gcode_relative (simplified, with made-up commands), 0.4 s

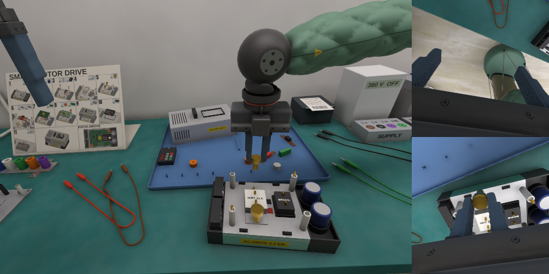R 622 78 968, 0 0 -100, -31 -95 0, 22. L 532 445 1183, 0 0 -100, 0 -100 0, 110. Camera 278 228 1251, 84 -10 -53, -16 -98 -7

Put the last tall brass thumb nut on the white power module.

T1 G91 G1 X-16.2 Y6.3 Z1.2 A0.0 B0.0 C35.3 S0.0
